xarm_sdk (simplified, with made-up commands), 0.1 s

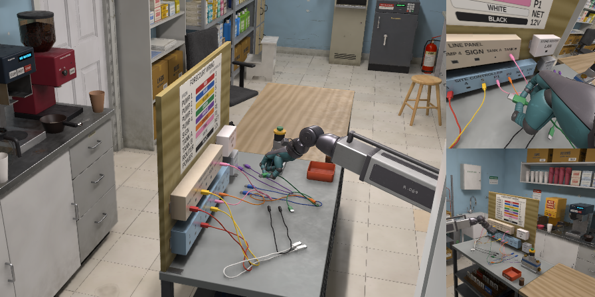R 717 -207 185, 29 37 -88, 71 -70 -6, 0, tips 18 35 105, 19 58 103, 7 32 70, -8 29 64, -17 31 56. Base. Camera 427 1467 1028, 24 -89 -40, -96 -27 2
arm.set_servo_cartesian([717.4, -207.0, 185.4, -176.2, -27.9, 43.8])
arm.set_gripper_position(0)
arm.move_thumb(18.0, 35.2, 104.6)
arm.move_index(18.9, 58.1, 103.5)
arm.move_middle(6.7, 32.5, 69.6)
arm.move_ring(-7.7, 29.0, 64.0)
arm.move_little(-17.2, 31.0, 56.4)
base.move(0.0, 0.0, 0.0)

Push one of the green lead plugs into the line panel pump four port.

arm.set_servo_cartesian([748.1, -183.5, 199.7, -175.8, -28.5, 34.1])
arm.move_thumb(20.5, 54.2, 91.7)
arm.move_index(23.5, 41.1, 90.6)
arm.move_middle(6.7, 32.5, 69.7)
arm.move_ring(-7.9, 29.2, 63.1)
arm.move_little(-16.7, 31.1, 57.0)
base.move(0.1, 0.0, 0.0)
